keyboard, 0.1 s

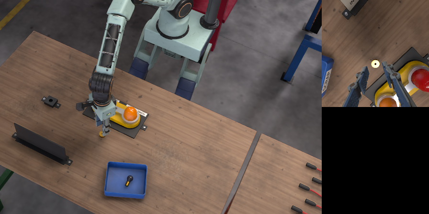R -69 1575 973, 0 100 0, -55 0 84, 40. Camera 1646, 8 82 56, 99 -10 0

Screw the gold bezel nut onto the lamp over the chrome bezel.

> f9
